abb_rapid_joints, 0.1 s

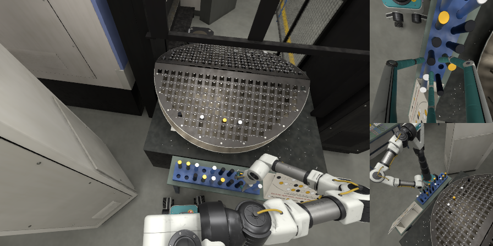R joints 67 85 -114 117 -118 51 -111, 240 -384 183, -1 -1 -100, 89 -45 0, 43, tips 0 -28 199, 24 14 199, -24 14 200. Torso joints 504. Base. Camera 39 -14 1367, 48 -1 -88, -4 -100 -1
MoveAbsJ [66.6,85.3,-113.7,117.1,-118.4,51.1,-110.6], vmax, fine, tool0;
g_MoveTo 42.9;
Set_thumb [0.0,-27.6,199.4];
Set_index [24.3,14.2,199.2];
Set_middle [-24.1,13.7,199.6];
Set_torso [504.0];
Set_base [0.0,0.0,0.0];

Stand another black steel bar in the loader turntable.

MoveAbsJ [65.8,84.0,-114.1,115.7,-118.9,49.9,-110.0], vmax, fine, tool0;
g_MoveTo 37.1;
Set_thumb [0.0,-22.6,199.4];
Set_index [20.3,12.2,199.2];
Set_middle [-19.1,11.7,199.6];
Set_base [0.0,0.1,0.0];
